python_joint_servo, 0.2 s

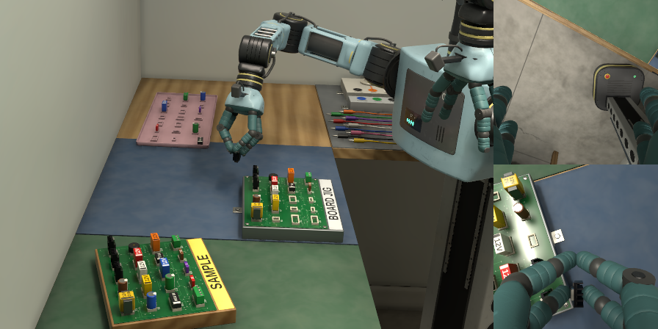R joints 106 58 -96 111 -84 65 -81, 518 -154 117, 35 35 -87, 70 -71 0, 0, tips 19 -6 131, 19 7 131, -19 13 131, -19 -13 131. L joints 169 47 -146 73 -51 115 -80, 403 402 355, 0 0 -100, 0 -100 0, 112, tips 19 66 131, 19 -66 131, -19 -66 131, -19 66 131. Torso joints 633. Base. Camera 1200 1217 755, -42 -81 -40, -90 44 5
right.servo_j([1.852, 1.017, -1.682, 1.936, -1.463, 1.129, -1.421])
right.gripper.move(0.000)
right.move_thumb(0.019, -0.006, 0.131)
right.move_index(0.019, 0.007, 0.131)
right.move_middle(-0.019, 0.013, 0.131)
right.move_ring(-0.019, -0.013, 0.131)
left.servo_j([2.941, 0.820, -2.543, 1.272, -0.892, 2.009, -1.402])
left.gripper.move(0.112)
left.move_thumb(0.019, 0.066, 0.131)
left.move_index(0.019, -0.066, 0.131)
left.move_middle(-0.019, -0.066, 0.131)
left.move_ring(-0.019, 0.066, 0.131)
torso.move(0.633)
base.move(0.000, 0.000, 0.000)

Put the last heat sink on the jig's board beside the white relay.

right.servo_j([1.820, 0.846, -1.668, 1.853, -1.392, 1.085, -1.563])
right.move_thumb(0.019, -0.003, 0.130)
right.move_index(0.019, 0.003, 0.129)
right.move_middle(-0.019, 0.009, 0.129)
right.move_ring(-0.019, -0.007, 0.129)
left.servo_j([2.941, 0.820, -2.542, 1.269, -0.891, 2.011, -1.403])
